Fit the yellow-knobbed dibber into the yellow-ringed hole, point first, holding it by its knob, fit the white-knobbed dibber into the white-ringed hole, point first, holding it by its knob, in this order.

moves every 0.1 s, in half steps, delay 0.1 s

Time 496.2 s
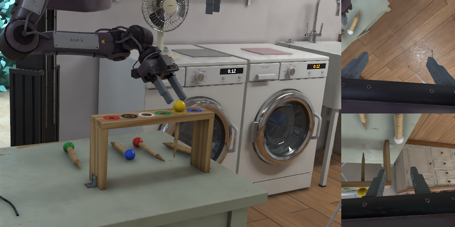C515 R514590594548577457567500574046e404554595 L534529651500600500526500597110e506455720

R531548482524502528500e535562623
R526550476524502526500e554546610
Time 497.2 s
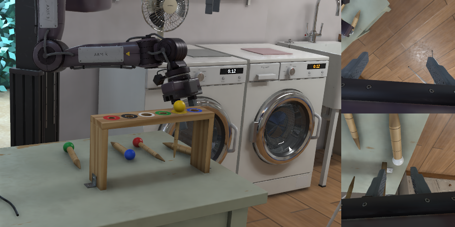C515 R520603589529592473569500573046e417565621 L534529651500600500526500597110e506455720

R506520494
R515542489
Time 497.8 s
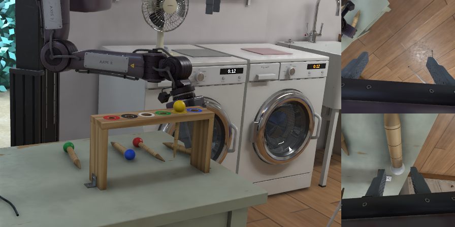C515 R526619584529591472569500572046e423565626 L534529651500600500526500597110e506455720

R506524494
R502510498
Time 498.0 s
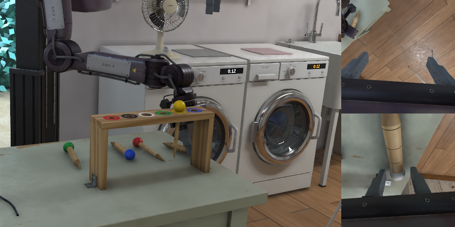C515 R526622583529591472569500572046e424565626 L534529651500600500526500597110e506455720

hold
hold
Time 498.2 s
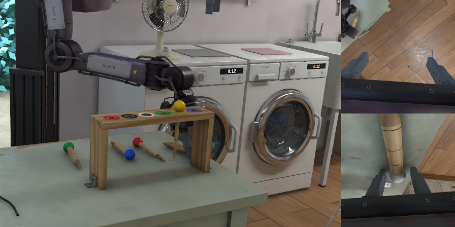C515 R526622583530591472569500572046e425565627 L534529651500600500526500597110e506455720

R500498502500500500460
R498498502500500500460
R498498502500500500460
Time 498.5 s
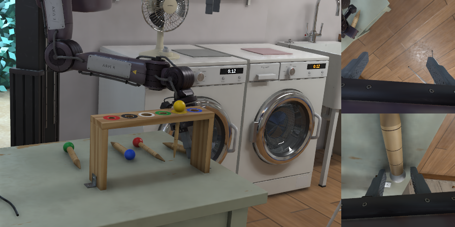C515 R527622583530591472569500572046e425565627 L534529651500600500526500597110e506455720

R498498502500500500460
hold
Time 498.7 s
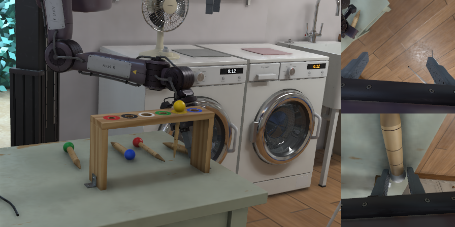C515 R526622583529591472569500572028e425565627 L534529651500600500526500597110e506455720

hold
hold
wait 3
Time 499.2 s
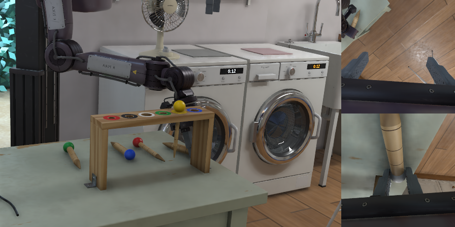C515 R526622583530591472569500572028e425565627 L534529651500600500526500597110e506455720

R491474511498500498500
R483448519494500496500
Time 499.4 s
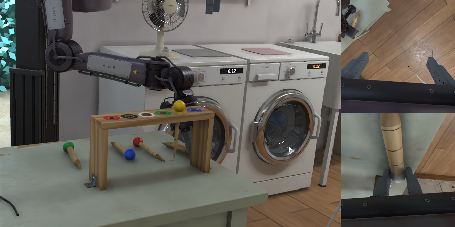C515 R526618584531591471569500572028e423565626 L534530651500600500526500597110e506455720

R480430521487500487500
R485420517477500478500
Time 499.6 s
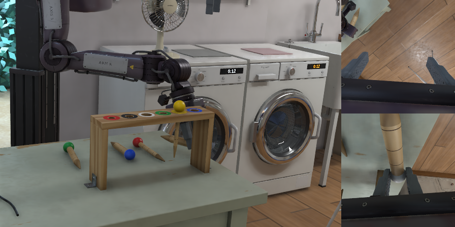C515 R523610586536587465569500572028e418565624 L534529651500600500526500597110e506455720

R489414513474500474500
R489414509476500474500
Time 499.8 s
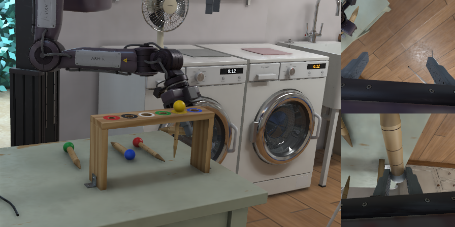C515 R523603587543581459569500572028e411564617 L534529651500600500526500597110e506455720

R492412503476500474500
R492410499474500474500
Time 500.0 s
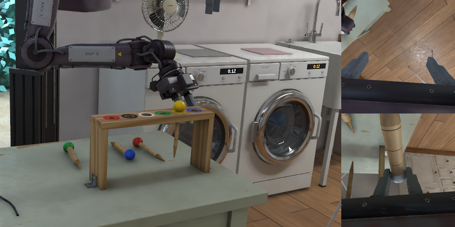C515 R522593587550572452569500572028e408562610 L534529651500600500526500597110e506455720

R490410495474500474500
R489410491474500474500e499478452
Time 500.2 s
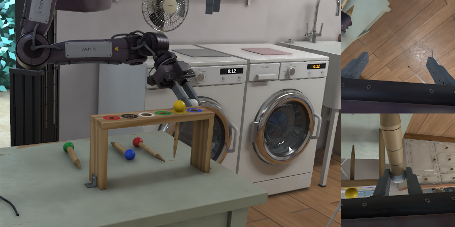C515 R521583587557561446569500573028e407559603 L534529651500600500526500597110e506455720

R487410485474500474500e495480462
R484412477474502474500e488482471
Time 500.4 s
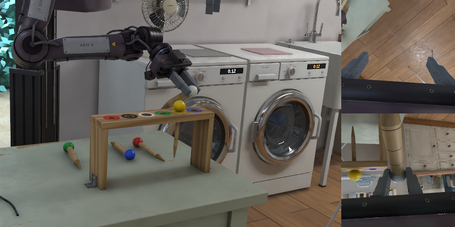C515 R519573585563550441569500573028e406556599 L534529651500600500526500597110e506455720

R480416471476502474500
R476418466476500472500
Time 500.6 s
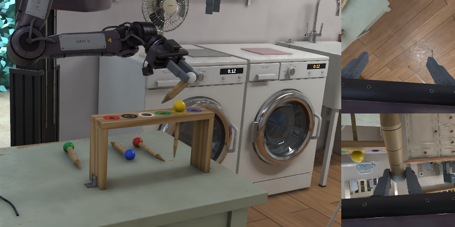C515 R517564582567538436569500572028e404554596 L534529651500600500526500597110e506455720

R471424456474500472500
R467432450474500474500
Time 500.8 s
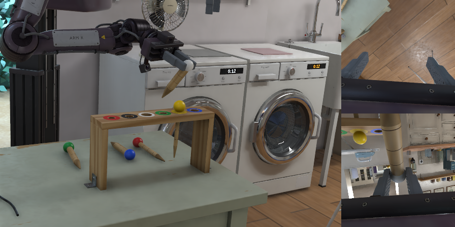C515 R513554575571521433569499572028e399550591 L534529651500600500526500597110e506455720

R464440445474500474500e462444447
R460448441474500472500e463440451
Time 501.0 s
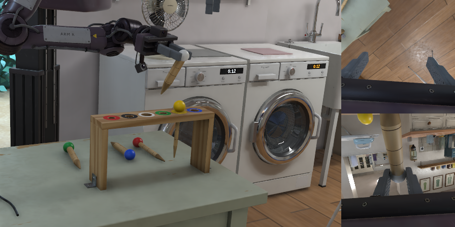C515 R509548569572507431569500573028e394543585 L534529651500600500526500597110e506455720

R458456439474500472500e458450473
R454464439474502474500e459462489
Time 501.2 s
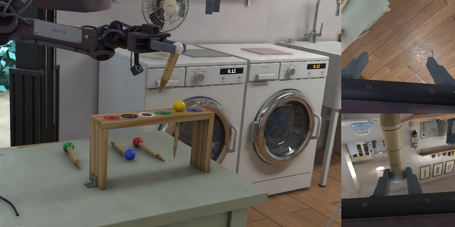C515 R505544561572493432569500573028e389537581 L534529651500600500526500597110e506455720

R452474436474502474500e464476501
R452482436476500474500e472488506
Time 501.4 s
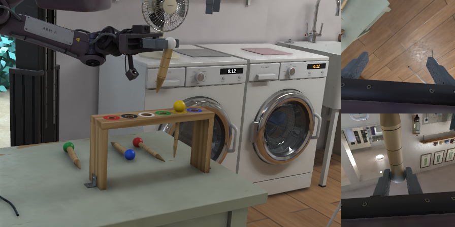C515 R500541554571479433569500573028e384533581 L534529651500600500526500597110e506455720

R454498441478500476500e479502513
R460510447481500481500e486520525
